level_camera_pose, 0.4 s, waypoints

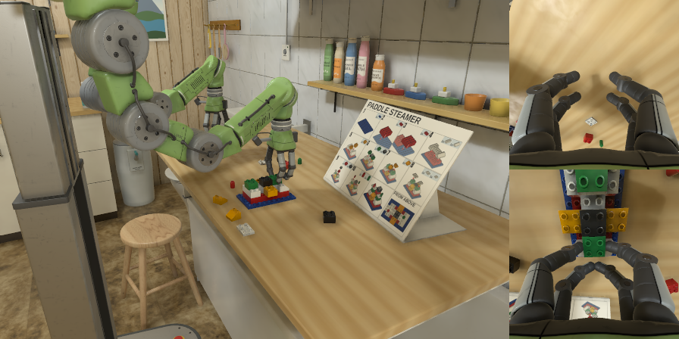R 72 436 1057, -1 100 -1, -40 0 92, 28, tips 18 -21 146, 18 23 146, -18 7 147, -18 -6 147. L -156 400 1426, 0 100 0, 39 0 92, 42, tips 19 29 147, 18 -29 147, -18 -29 147, -18 29 146. Base. Camera 1360, -1 36 93, 100 2 0
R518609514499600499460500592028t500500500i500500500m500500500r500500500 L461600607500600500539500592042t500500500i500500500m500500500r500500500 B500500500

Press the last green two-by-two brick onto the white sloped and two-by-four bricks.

R518606514500600499460500592042t500491500i500509500m500511500r500489500 L479598584500600500564500577042
